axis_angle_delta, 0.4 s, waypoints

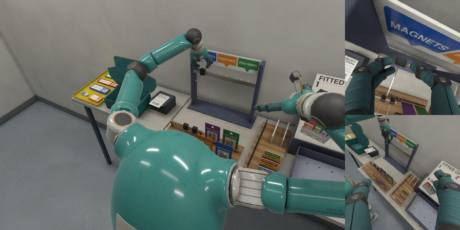R 270 -240 507, 71 44 -54, 64 -73 24, 126, tips 0 -75 146, 12 74 147, -12 74 147. L 656 200 297, 44 1 -90, 31 -94 14, 30, tips 0 24 145, 12 -25 146, -12 -22 146. Base. Camera -371 -276 983, 61 42 -67, 51 -86 -7

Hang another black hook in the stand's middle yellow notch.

right position: 0.0 0.0 0.0
left position: -11.6 -0.2 0.5; rotation: -0.08 -0.96 -0.27 2.0; gripper: 3.3; thumb: 0.0 0.1 0.0; index: 0.0 0.0 0.0; middle: 0.0 -0.3 0.1
